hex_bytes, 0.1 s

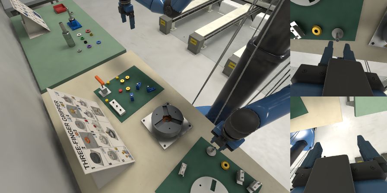R -136 535 968, 0 100 0, -58 0 81, 94. L 276 651 204, -1 100 1, -58 -1 81, 29. Base. Camera 763, -4 82 57, 100 5 0

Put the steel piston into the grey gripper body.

8008008008008008000007FB7ED845800800800AFA800800800
